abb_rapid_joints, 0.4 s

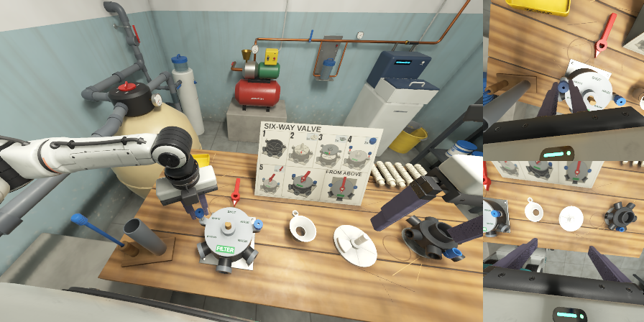R joints 127 74 -109 130 108 -96 56, 320 -300 279, 0 0 -100, 0 -100 0, 128. L joints 74 48 -83 126 79 -92 106, 352 172 132, 0 0 -100, 49 -87 0, 25. Torso joints 398. Base. Head 9 46. Camera 149 12 588, 69 11 -72, 16 -99 0
T_ROB_R: MoveAbsJ [127.3,74.2,-109.4,130.4,108.2,-96.3,55.6], vmax, fine, tool0;
T_ROB_R: g_MoveTo 128.0;
T_ROB_L: MoveAbsJ [74.5,48.3,-83.4,125.9,78.6,-92.0,105.9], vmax, fine, tool0;
T_ROB_L: g_MoveTo 25.4;
Set_torso [397.5];
Set_base [0.0,0.0,0.0];
Set_head [8.9,46.1];

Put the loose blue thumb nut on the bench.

T_ROB_R: MoveAbsJ [127.2,74.2,-109.5,130.5,108.1,-96.2,55.6], vmax, fine, tool0;
T_ROB_L: MoveAbsJ [76.5,50.0,-83.3,123.5,81.0,-91.8,74.3], vmax, fine, tool0;
T_ROB_L: g_MoveTo 14.0;
Set_base [-0.1,0.2,0.0];
